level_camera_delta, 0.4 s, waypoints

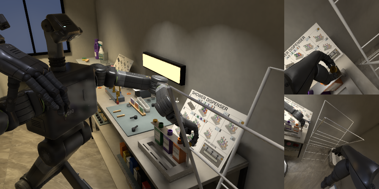R -227 188 412, 0 100 0, 100 0 -1, 96, tips 15 -12 123, 21 106 124, 4 106 125, -13 107 122, -28 104 102. L 197 566 807, 3 100 -3, -95 2 -31, 20, tips 15 -29 124, 24 -63 126, 6 -63 125, -10 -43 56, -22 -42 51. Base. Camera 736, -1 37 93, 100 2 0

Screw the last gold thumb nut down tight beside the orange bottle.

R500500500500500500500t500500500 L500513500500500500485t500492498i499506498m500502499r500500500l500500500 B500500500
